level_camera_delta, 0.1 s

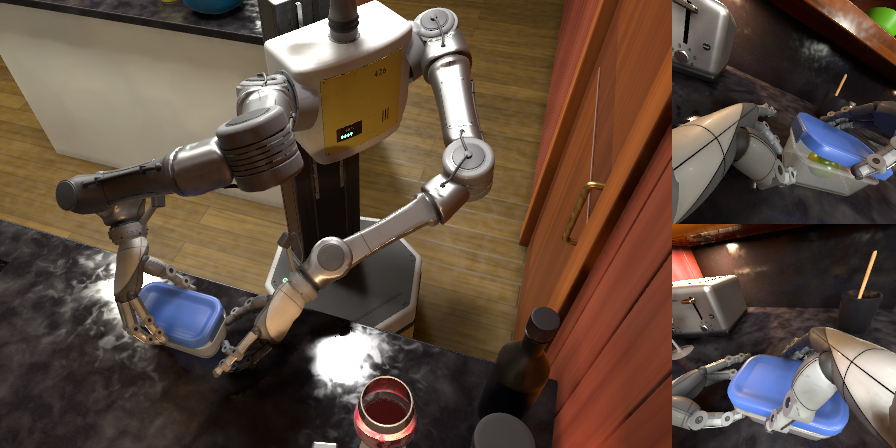R -317 815 504, 58 78 -24, -36 -2 -93, 92, tips 10 -3 134, 25 106 136, 7 106 135, -9 106 131. L -235 870 495, -88 47 3, 6 6 100, 62, tips 15 -29 134, 28 -143 117, 6 -72 135, -11 -113 131. Camera 901, -3 76 65, 100 4 0

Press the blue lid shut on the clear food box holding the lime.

R500508500501500500485t495529500i498483502m500491500r500497500 L500500500t500500500i500500500
